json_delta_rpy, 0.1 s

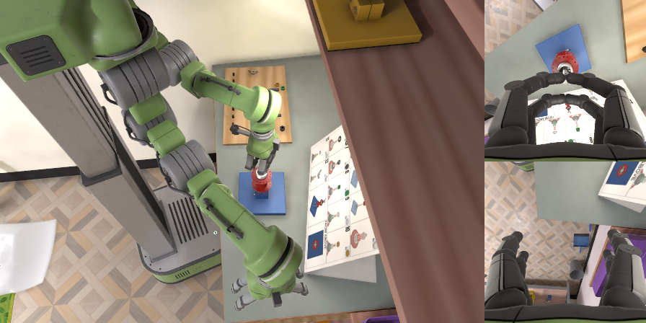R 192 -622 263, 0 0 -100, 98 -18 0, 126, tips 18 -74 147, 18 74 147, -18 74 147, -18 -74 147. L 326 -281 201, 0 0 -100, 74 67 0, 0, tips 19 8 131, 18 -8 131, -18 -6 131, -18 7 131. Base. Camera 110 -768 1062, 16 51 -85, 92 -38 -5

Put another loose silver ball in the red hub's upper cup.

{"left": {"position": {"x": 0.0, "y": -0.4, "z": -9.5}, "rotation": {"roll": 0.0, "pitch": 0.0, "yaw": 2.6}}}
